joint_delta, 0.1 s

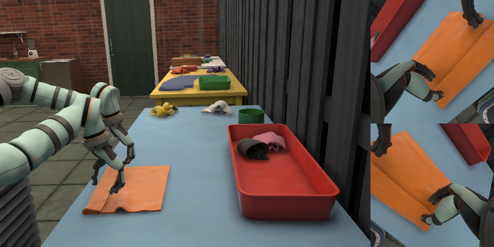R joints 77 42 -52 100 105 -120 107, 521 -87 57, -41 0 -91, 91 0 -41, 36, tips 13 15 104, 18 63 106, 4 64 106. L joints 70 37 -44 102 105 -133 113, 508 81 55, -40 0 -92, -92 0 40, 36, tips 13 -15 104, 17 -64 105, 3 -64 106. Torso joints 166. Base. Camera 780 -773 425, -6 96 -29, 100 5 -4

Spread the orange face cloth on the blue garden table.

R473522496596423511548499t500500500i500500500m500500500 L466510498592432494543501t500500500i500500500m500500500 B500500500
